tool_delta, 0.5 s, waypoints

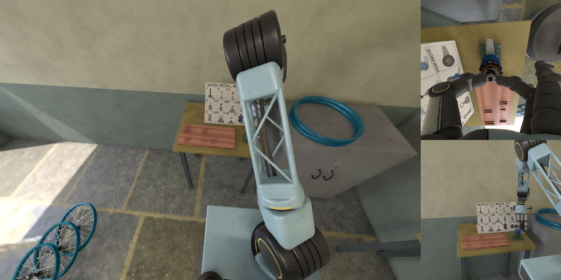R 278 725 678, -1 100 0, -21 0 -98, 18, tips 0 -21 158, 30 99 175, 0 20 159, -30 95 176. Camera 867, 0 79 61, 100 0 0

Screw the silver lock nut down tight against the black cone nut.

R500500499499500443503t500497500i500521485m500501501r500526484
